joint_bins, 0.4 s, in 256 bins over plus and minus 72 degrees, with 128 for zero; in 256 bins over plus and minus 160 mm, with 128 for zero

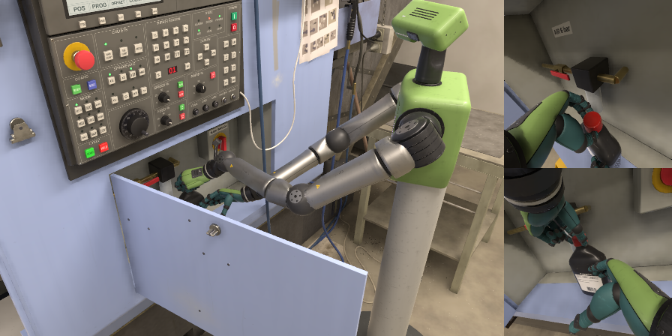R joints 49 -9 -77 38 -28 -30 152, 702 163 137, 44 68 -58, 88 -47 11, 96, tips 15 -12 123, 21 106 124, 4 106 125, -13 107 122, -28 104 102. L joints 51 13 -44 55 4 -51 80, 796 152 219, 38 -28 -88, -80 -57 -17, 31, tips 15 -24 124, 25 -72 125, 7 -68 124, -10 -40 57, -21 -40 52. Camera 99 1254 1069, 32 -80 -51, -93 -36 -1

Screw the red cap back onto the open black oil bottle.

128 128 128 128 128 128 128 255 128 128 128 128 128 128 128 128 128 128 128 128 128 128 128 138 138 117 113 209 154 44 43 128 128 128 128 128 128 128 128 128 128 127 127 128 128 128
